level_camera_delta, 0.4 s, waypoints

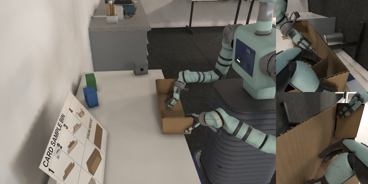R 170 765 1080, -71 70 -3, 1 -3 -100, 50, tips 13 8 104, 18 71 105, 3 71 105. L 236 749 857, -71 71 0, 2 2 -100, 50, tips 13 -8 104, 17 -70 105, 3 -70 105. Base. Camera 1511, 0 53 85, 100 1 0

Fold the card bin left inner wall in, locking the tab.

R500510501503499499504t500500500i508508499m499500500 L500500498500500500495t500499500i500502500m500509500 B500501500
